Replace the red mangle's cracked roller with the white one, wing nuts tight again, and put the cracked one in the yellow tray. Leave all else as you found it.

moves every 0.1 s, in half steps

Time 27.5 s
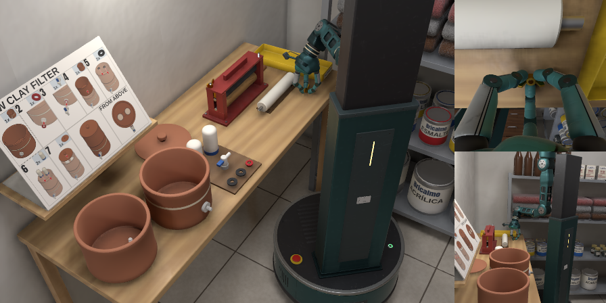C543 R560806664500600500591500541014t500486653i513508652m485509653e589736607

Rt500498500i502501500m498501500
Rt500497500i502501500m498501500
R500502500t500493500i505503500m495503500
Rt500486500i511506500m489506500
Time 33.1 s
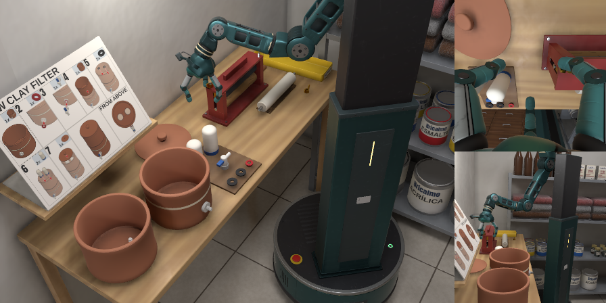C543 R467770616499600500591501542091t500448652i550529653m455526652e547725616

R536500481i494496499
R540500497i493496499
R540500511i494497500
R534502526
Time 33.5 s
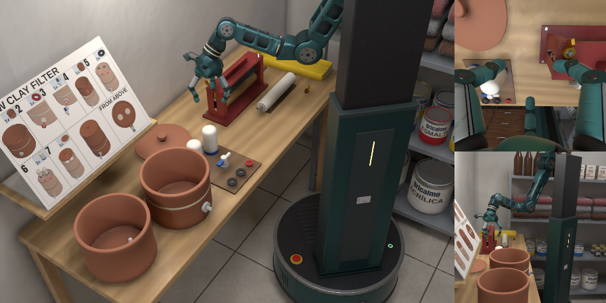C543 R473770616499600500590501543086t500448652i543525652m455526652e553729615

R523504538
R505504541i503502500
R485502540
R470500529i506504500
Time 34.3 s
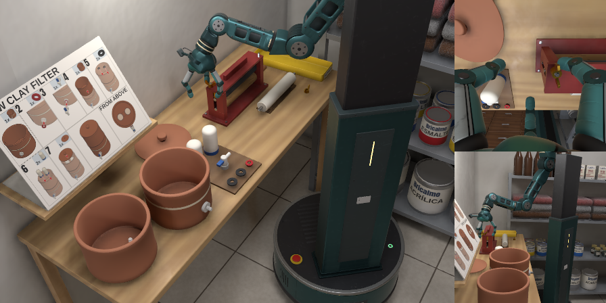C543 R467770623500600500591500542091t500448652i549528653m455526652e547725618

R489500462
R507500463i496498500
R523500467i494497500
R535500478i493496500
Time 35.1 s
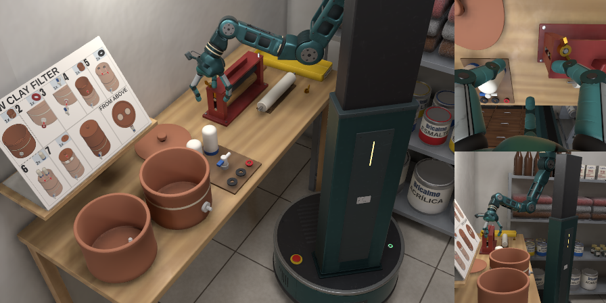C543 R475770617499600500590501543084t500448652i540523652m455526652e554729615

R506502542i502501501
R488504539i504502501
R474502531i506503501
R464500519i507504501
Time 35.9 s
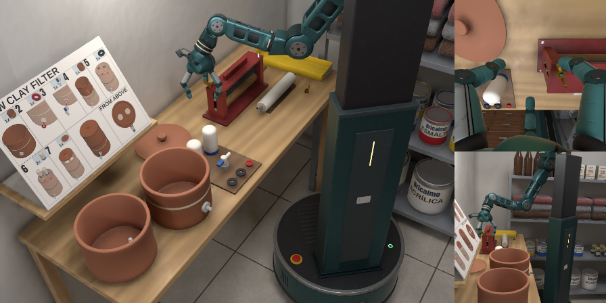C543 R466770621500600500591500542092t500448652i550529652m455526652e546725618

R503498461i497498500
R521498466i495497500
R532498474i493496500
R540500490i492495500
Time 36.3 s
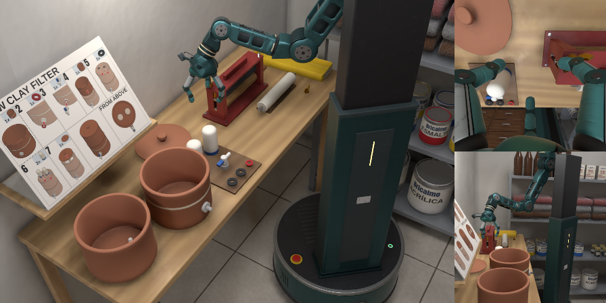C543 R469770615499600500591501543091t500448652i549528652m455526652e549727615

R543502505i492496500
R538502523
R528502532i496498500
R512502532i501500500
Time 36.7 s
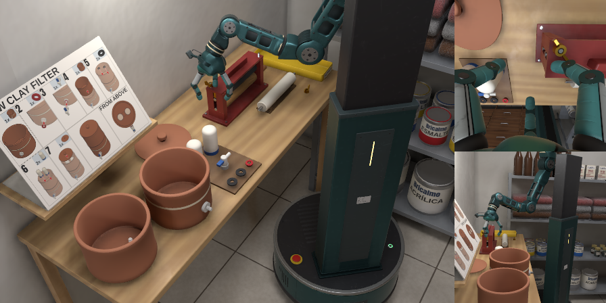C543 R475769619499600500591501542083t500448652i539523652m455526652e554729616

R499504522i503502500
R495504509i505503500
R498502499i506504500
R499502497i507504500
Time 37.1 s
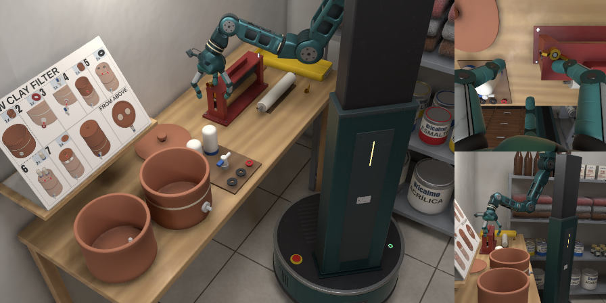C543 R475770620500600500591500542085t500448652i542524652m455526652e554729617

Ri507504500
Ri506504501
hold
Ri505503500
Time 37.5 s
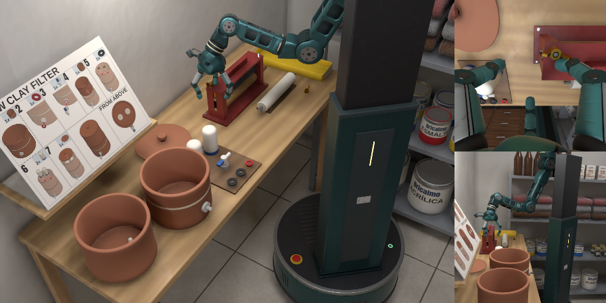C543 R475770620500600500591500542088t500448652i545526653m455526652e554729617

Ri504502500
R499500506
R496500516
R487500523
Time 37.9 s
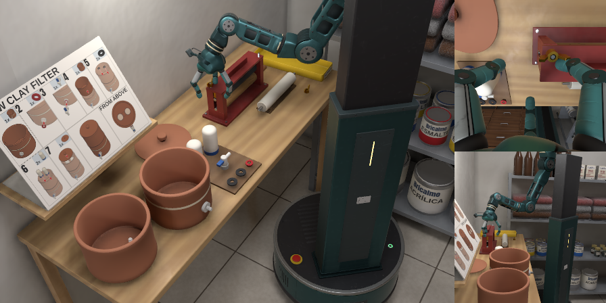C543 R475770622500600500591500542089t500448652i546527653m455526652e554729617

R475500525
R465498517
R462498502i502501500
R466498483
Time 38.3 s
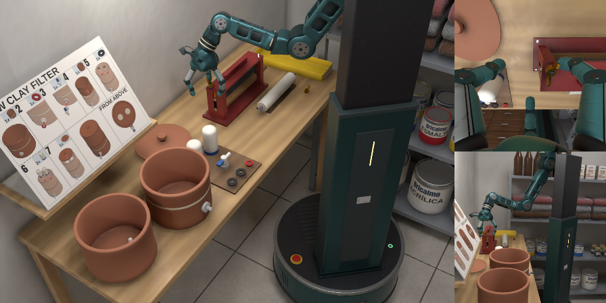C543 R468770624500600500591500542091t500448652i549528653m455526652e548726619

R475500470i499499500
R488500464i497498500
R502498462i495497500
R517500466i494496500
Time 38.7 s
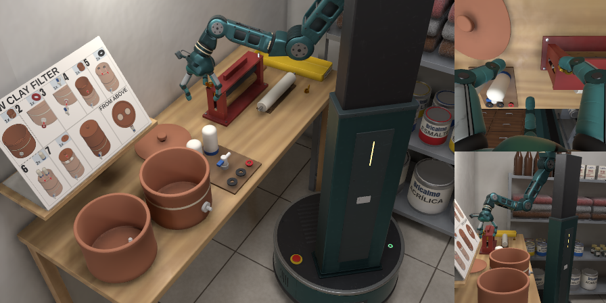C543 R466769617499600500591500542092t500448652i551529653m455526652e546725617

R530500475i493496499
R539500487i492495499
R541500500i492496499
R538502514i494497500
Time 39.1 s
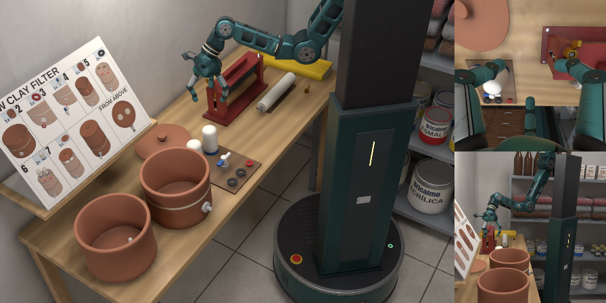C543 R472769615499600500590501543086t500448652i543525651m455526652e552728615

R530502528
R516502538
R498504540i503502501
R484504537i506503501
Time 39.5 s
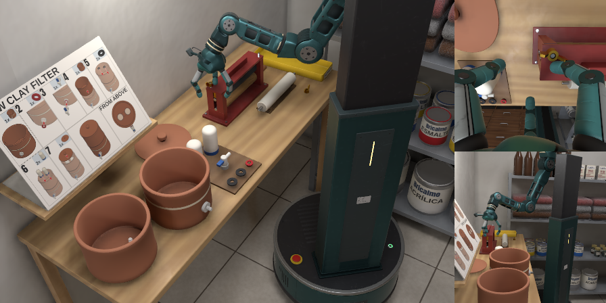C543 R475769622499600500591500542083t500448652i539522652m455526652e554729617

R471502528i507504501
R464500512i506503501
R464498494
R471498482i501501500
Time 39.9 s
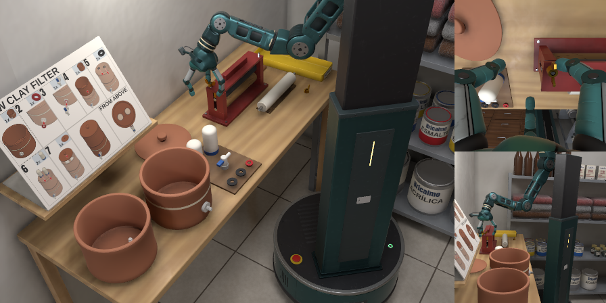C543 R468769624500600500591500542088t500448652i546526653m455526652e548726619

R480498471
R490500472
R500498479
R505498491
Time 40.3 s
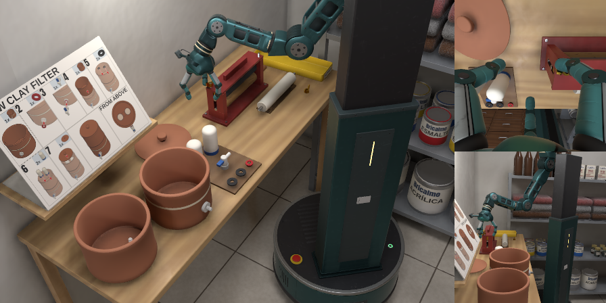C543 R466769619500600500591500542088t500448652i546526653m455526652e546725617

hold
R501500503
hold
hold
hold
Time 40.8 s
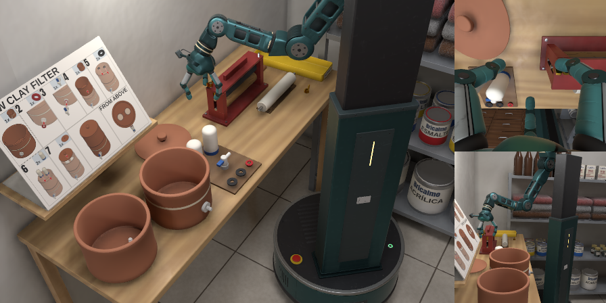C543 R466769619500600500591500542088t500448652i546526653m455526652e546725617

hold
hold
R501500498
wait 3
R500502521500498500500t500505500i496498500m504497500
R502502542t500511500i491495499m509495500
R511504554500498500500t500512500i490494500m511494500
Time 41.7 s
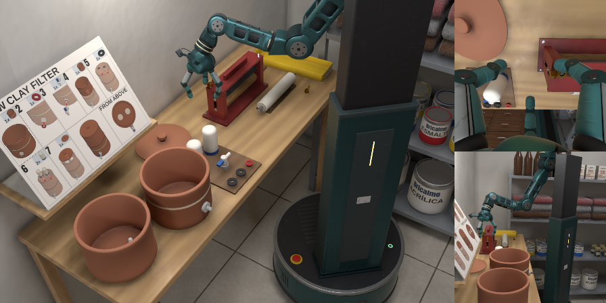C543 R466769623500600500590500543081t500452652i543525653m458524652e546725619

R521506553t500512500i490494500m510494500
R527506547t500512500i490494500m510494500
R524504539t500512500i490494500m510494500
R515502522t500512500i489494500m510494500
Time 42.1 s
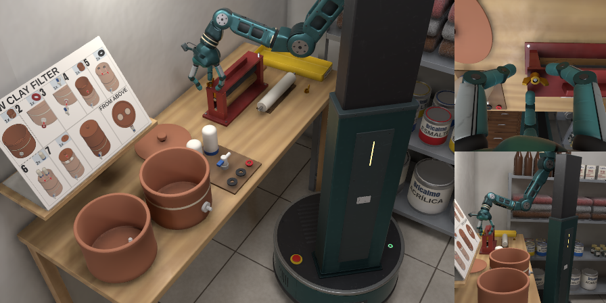C543 R471771632499600500590501543052t500467652i531518652m470517652e549726622

Rt500511500i490494500m510494500
Rt500505500i491495500m509495500
Rt500504500i495497500m504498500
Rt500501500i499499500
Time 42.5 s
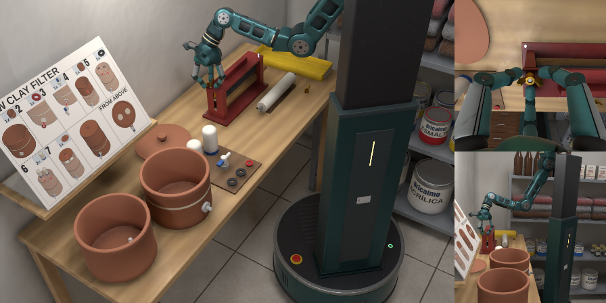C543 R472771633500600500590500543030t500477652i520512653m480511652e550726622

Rt500506499i495497498m504498498
Rt500503500i497498500m503498500
Rt500505500i496498500m504498500
Rt500504501i497498501
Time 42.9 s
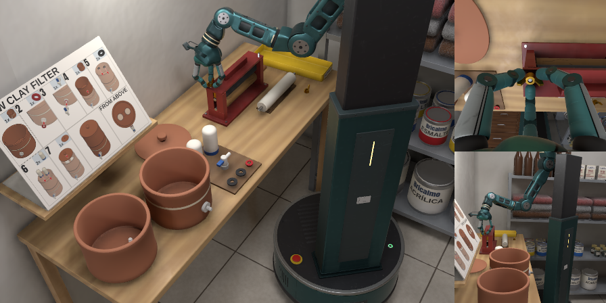C543 R472771633500600500590500543022t500481652i517510652m483510652e550726622

Rt500504500i496498500m503498500
Rt500505500i496497500m504498500
Rt500501500i495497500
Ri495497500m501499501
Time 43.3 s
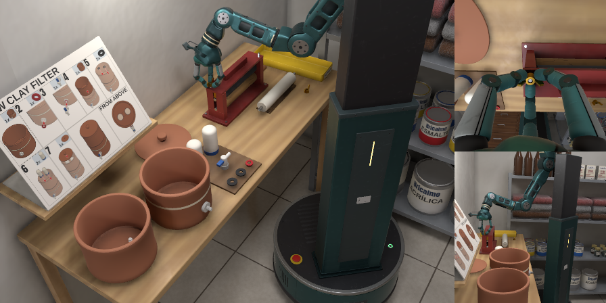C543 R471771633500600500590500543016t500485653i514508653m485509652e550726622

Ri494497499m499500500
Ri493496499
Rt500503499i496498498m503498499
Rt500506497i492496495m508495496
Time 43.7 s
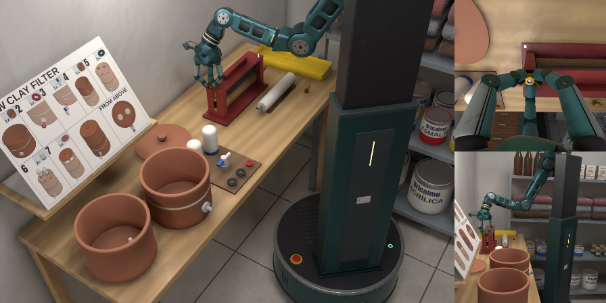C543 R471771634500600500590500543015t500484653i511507654m485509653e550726622

Rt500509496i489493493m512493495
Rt500510495i487493492m512493493
Rm512493494
hold
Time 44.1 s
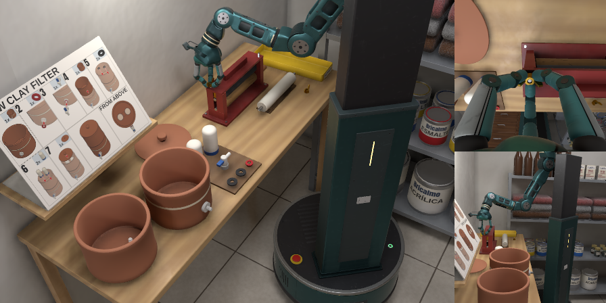C543 R471771634500600500590500543012t500486652i511506653m486508652e550726622

R501496498
R501482498
R501468498
R501458498t500508496i489494494m511494494
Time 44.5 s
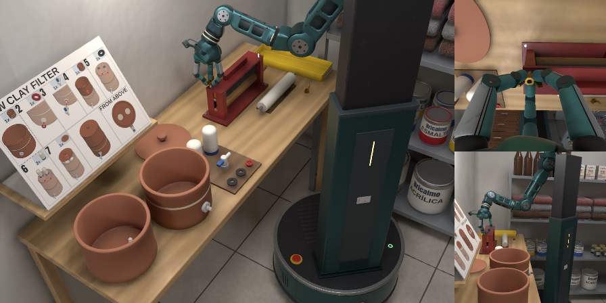C543 R472768633500600500590500543011t500486652i511506652m486508652e549726623

R500460500t500506497i492495496m508495496
R500476500
R500492500
Ri492495496
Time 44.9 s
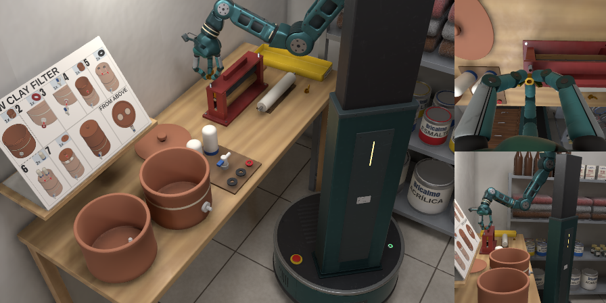C543 R472762633499600500590500543012t500486652i511506653m486508653e548725623

hold
R505500496499500502500
R520500481500500512500
R538504464502498522500
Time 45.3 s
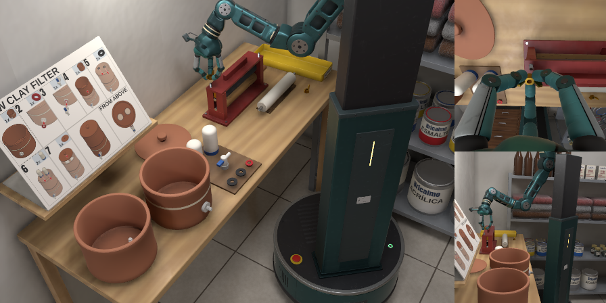C543 R473762632496600500590503543012t500486652i511506653m486508653e551727622

R559520443502498529500
R571536429502498533500
R575552425502498529500t500507497i491495495m510495495
R571560429501498519500t500508496i490494494m511494494
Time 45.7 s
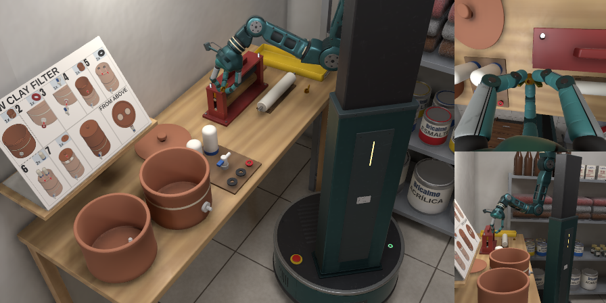C543 R486769619475597502587521545012t500486652i511506653m486508653e577736613

R561570435502498505500t500506498i492495496m509495496
R553580440499498493500i493495496m509495495
R547590448497498480500
R538594457498498471500t500507497i492495496m510495495
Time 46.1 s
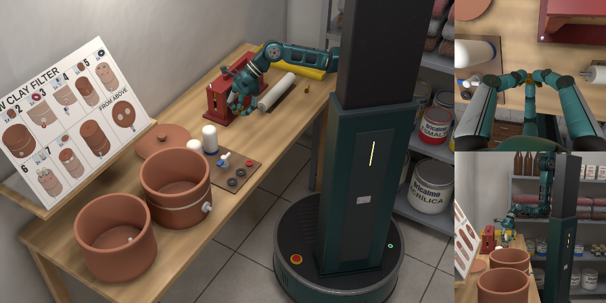C543 R496782607476597502586520546012t500485653i511506653m486508653e591736611

R525594471498498467500t500508496i491494495m511494494
R514586483497498469500t500509495i490493494m513494493
R506570494498500478500i489493494
R501548498t500509496i489493494
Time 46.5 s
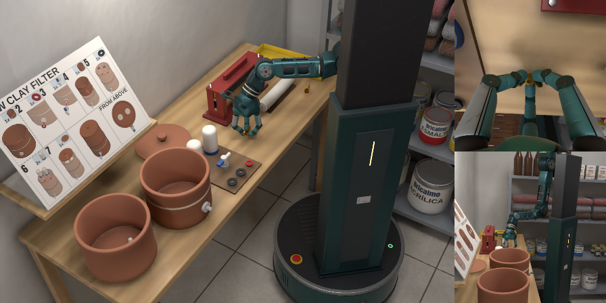C543 R502803602499600500588501547011t500486652i511506653m486508652e583736611

R500522500i490493494
Rt500508497i491494495m512494494
Ri492495496m511495495
Rt500507497i494496497m509496496
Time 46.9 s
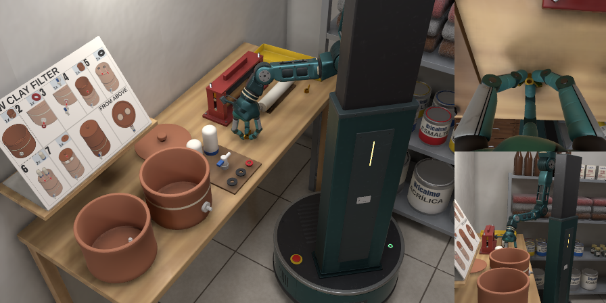C543 R502806602500600500588500547012t500486653i510506653m486508652e582736611

R500502500t500504498i496497498m506497497
Rt500501499i499499499m502499499
R500500500t500499500i501500500m499500500
Rt500499500i501501500
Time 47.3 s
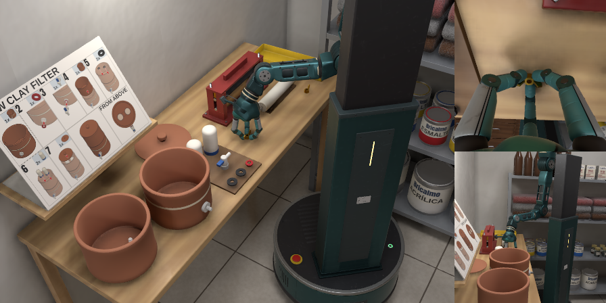C543 R502806602499600500588500547013t500485653i511506653m486508653e582736611

Rt500498500i502501500m499501500
Rt500497500i502501500m498501500
Rt500493500i509505500m494504500
Rt500487499i515509499m487507499
